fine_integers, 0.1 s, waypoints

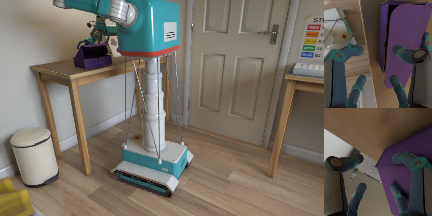R 594 -14 899, 20 74 -64, -94 34 10, 67, tips 0 -40 123, 39 0 123, 0 41 123, -40 0 124. L 389 19 986, 23 -6 -97, 84 51 17, 66, tips 0 40 123, 40 0 123, 0 -40 123, -40 0 123. Base. Camera -653 1260 1133, 39 -84 -38, -91 -42 0
59364,-1425,89874,-13229,19853,7364,6702,0,-3986,12296,3944,0,12300,0,4055,12339,-3975,0,12354,38927,1947,98594,14454,25307,933,6631,0,3995,12326,3976,0,12319,0,-3975,12322,-4030,0,12328,0,0,0

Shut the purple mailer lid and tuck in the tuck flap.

59254,-1690,89666,-13155,19848,7249,6943,0,-4014,12322,3926,0,12304,0,4245,12391,-4005,0,12357,39274,1638,97709,14448,25281,966,6682,0,3959,12322,3945,0,12323,0,-3955,12348,-4032,0,12324,29,-3,3
